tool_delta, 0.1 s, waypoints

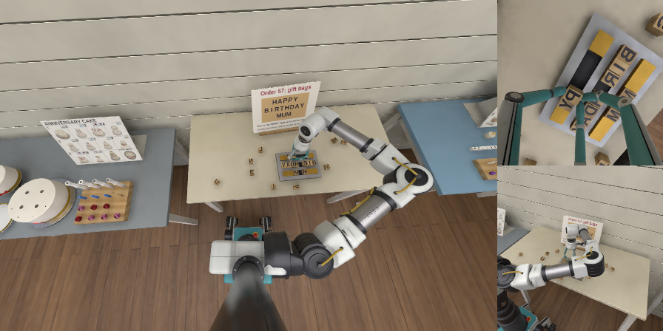R 248 877 381, 0 100 -4, 9 -4 -100, 22, tips 0 -34 200, 8 5 200, -8 5 200. Base. Camera 920, 0 93 36, 100 0 0

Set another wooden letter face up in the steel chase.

R500497504500499500485t500506500i498495499m502495499 B500500500
